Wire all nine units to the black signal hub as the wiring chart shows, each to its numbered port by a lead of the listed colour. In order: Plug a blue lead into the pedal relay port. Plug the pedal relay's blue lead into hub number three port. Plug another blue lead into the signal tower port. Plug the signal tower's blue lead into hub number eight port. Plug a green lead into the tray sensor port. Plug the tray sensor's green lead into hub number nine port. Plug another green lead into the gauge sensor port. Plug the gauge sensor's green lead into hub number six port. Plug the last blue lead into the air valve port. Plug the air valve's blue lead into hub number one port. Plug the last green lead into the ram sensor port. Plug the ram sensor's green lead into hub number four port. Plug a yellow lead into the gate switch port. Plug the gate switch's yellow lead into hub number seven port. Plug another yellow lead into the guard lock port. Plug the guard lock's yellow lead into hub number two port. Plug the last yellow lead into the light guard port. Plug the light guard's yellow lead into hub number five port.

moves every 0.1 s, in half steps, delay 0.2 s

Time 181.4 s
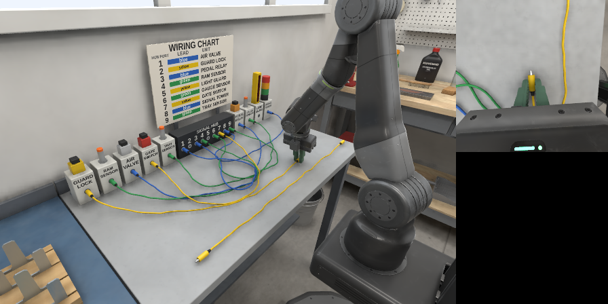C530 R570639465517597519575500434011e573504407

R495428491498468501500
R488426483495456504500
R467430465493450504500
R442436448491448503500
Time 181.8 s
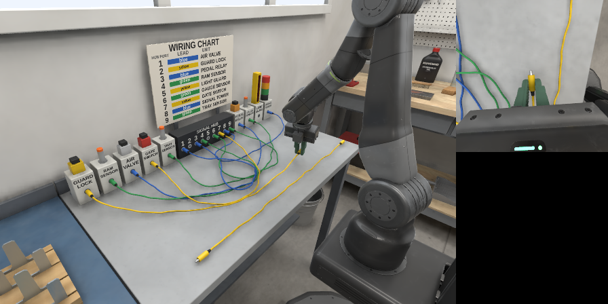C530 R569627464513597521586500448011e578500399

R414448445490448501500
R392460450492450501500
R378476463494450502500
R370488476496448501500
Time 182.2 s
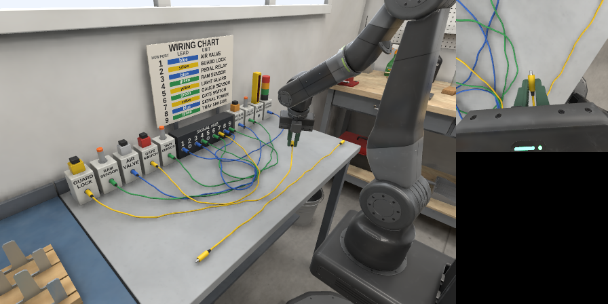C530 R558616456504598519598500479011e584496384

R366498490501448502500
R365502501503448503500
R366502509506448504500
R367500517508448504500
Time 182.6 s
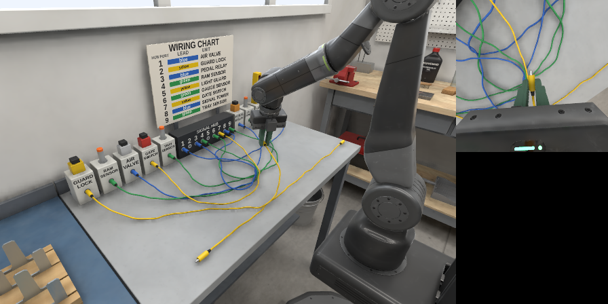C530 R531612450498598518599499517011e577497384

R368500528510448505500
R370504535508450506500
R379520541504458505500
R387540547501468504500
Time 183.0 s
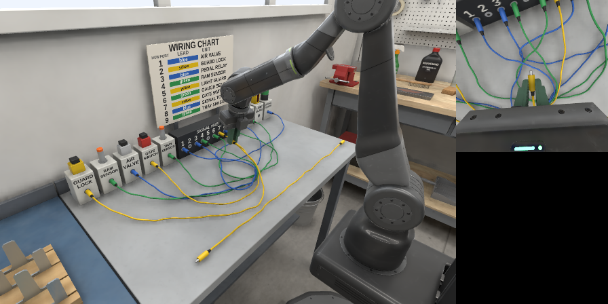C530 R500612454487597520583500556011e563501389

R402560548501482502500
R418570545
R439562537
R458548531503500501500
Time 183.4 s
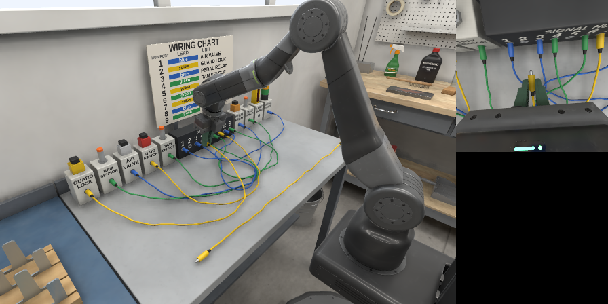C530 R479620463482597517570500571011e546512399

R479526518
R494510506
hold
hold
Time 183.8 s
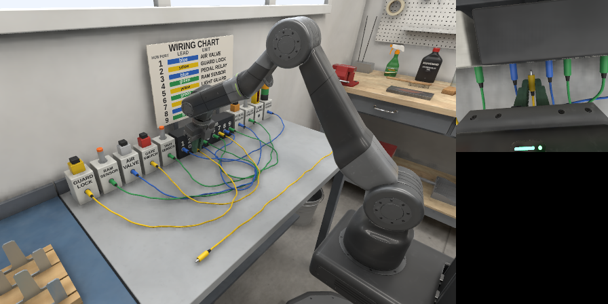C530 R469630469482597518570500572011e536522405

hold
hold
R504498501
hold
hold
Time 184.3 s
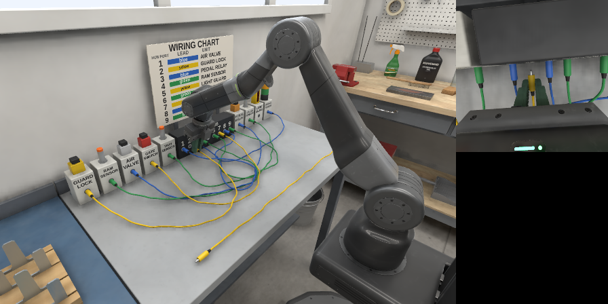C530 R469630469482597518570500572011e535522405

hold
R496500506497500499500
R491498511
R489498512
R489498510
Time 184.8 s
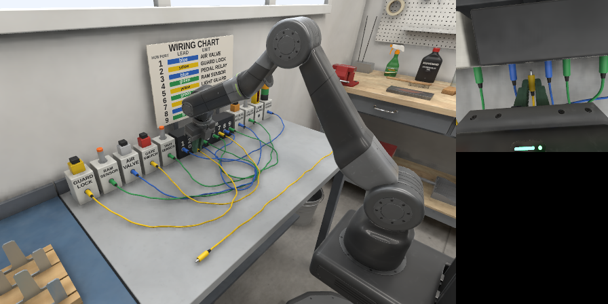C530 R469630469482597518570500572011e535522406

R489498510
R489498512
R488498515
R487498517
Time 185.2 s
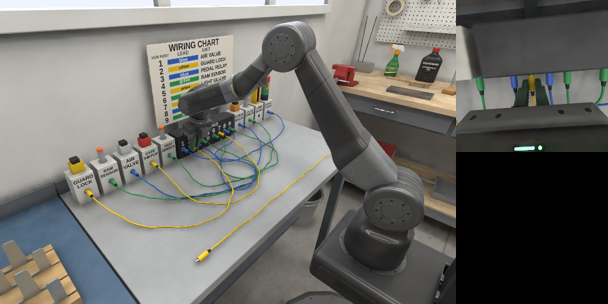C530 R466630472483597517570500572011e533524407

hold
R494498508
R497498505
R501498502
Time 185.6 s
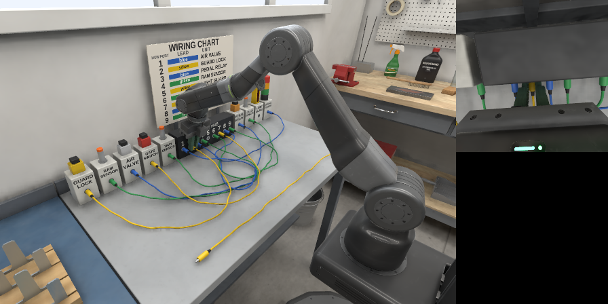C530 R465630473483597516570500572011e532526409

R503498501
hold
hold
R502498499500500500500
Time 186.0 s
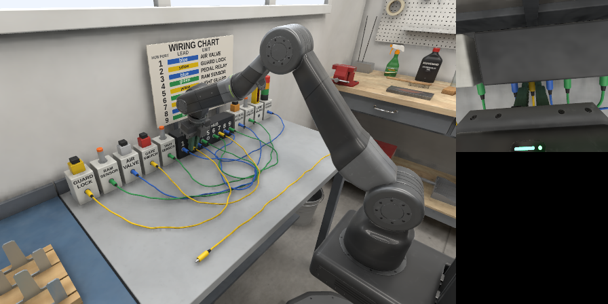C530 R465630473483597517570500572011e533526408

hold
hold
hold
R502498499500500500510
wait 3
R505488496
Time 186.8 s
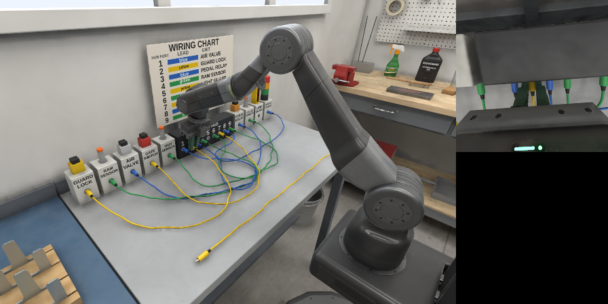C530 R465630473483597516569500572012e533526408

R514460491
R531434485500504500500
R555418488500512500500
R580424500500518500500
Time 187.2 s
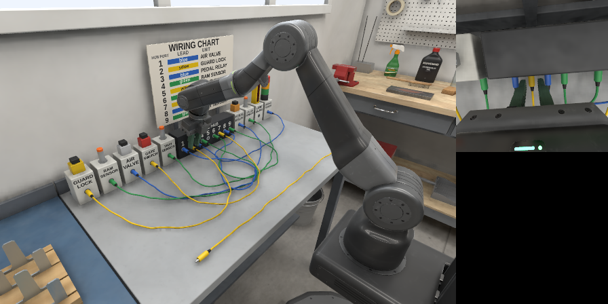C530 R467625472483597517570500572021e534523407

R602448521500526500500
R617478534500532500500
R625494538502536499500
R625500534502536499500
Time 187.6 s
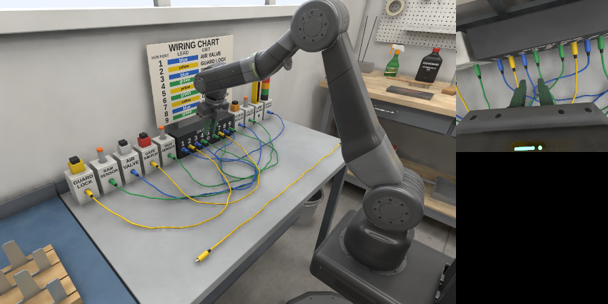C530 R482612473484597519578500562021e547512402

R627504527500534500500
R628506524500534500500
R628508522499536498500
R627508520497536499500
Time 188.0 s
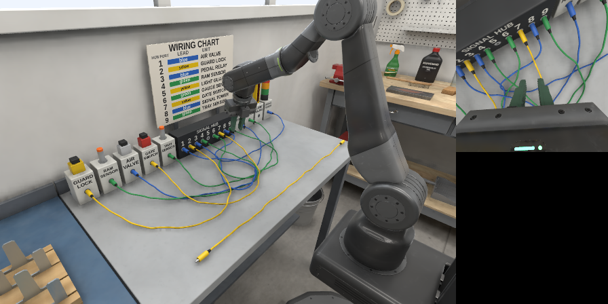C530 R511612481490597523593501538021e560507403

R628508522497534499500
R628506522497534497500
R627508520495534497500
R627508520497536499500
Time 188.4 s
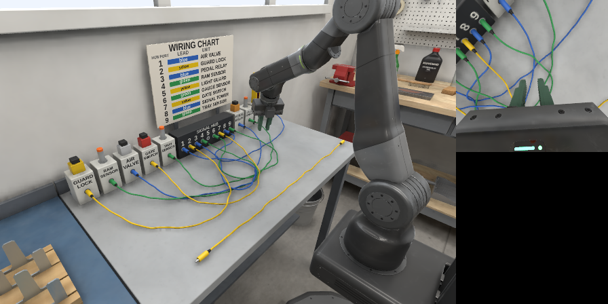C530 R535614485495597523599501516021e570504404

R628506522499536498500
R627506520499534498500
R628508522502534499500
R628508522506534498500
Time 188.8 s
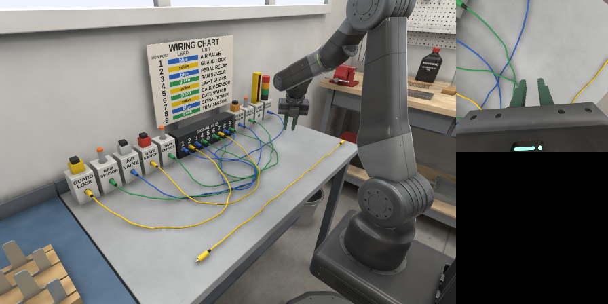C530 R566616491502598521599500486021e578503406

R628508522505536496500
R625510521505536496500
R624518524505534496500
R621530521503534497500
